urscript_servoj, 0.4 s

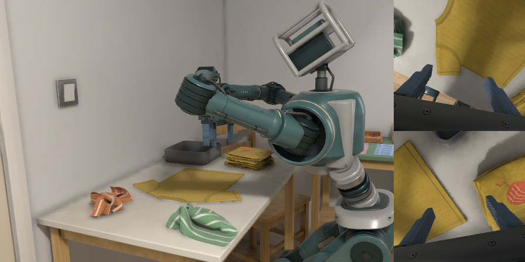R joints 100 39 -87 105 -80 97 -95, 436 -142 901, 0 0 -100, -31 -95 0, 89. L joints 120 41 -94 114 -63 95 -88, 368 135 973, 0 0 -100, 31 -95 0, 90. Torso joints 250. Base. Camera -171 1264 1237, 45 -87 -19, -89 -45 -4
servoj([1.7482, 0.6758, -1.5261, 1.8261, -1.3973, 1.6860, -1.6615]) # right
rq_move(49) # right
servoj([2.0927, 0.7100, -1.6473, 1.9905, -1.1047, 1.6523, -1.5410]) # left
rq_move(46) # left
set_torso([0.250])
set_base([0.000, 0.000, 0.0000])

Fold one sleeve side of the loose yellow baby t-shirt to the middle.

servoj([1.7544, 0.6539, -1.5395, 1.8822, -1.3883, 1.6637, -1.3184]) # right
rq_move(82) # right
servoj([2.1329, 0.7373, -1.7006, 2.0964, -1.0915, 1.5864, -1.2224]) # left
rq_move(77) # left
